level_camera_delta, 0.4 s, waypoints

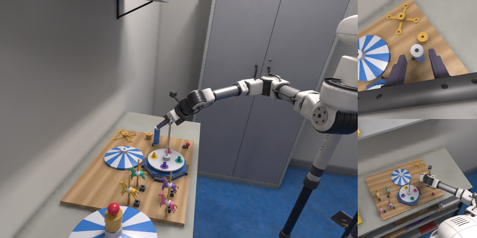R -21 476 941, -59 74 33, 49 0 87, 43. Base. Camera 611, 5 42 91, 99 -12 0

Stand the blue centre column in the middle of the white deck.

R477540513500500500500 B500500500
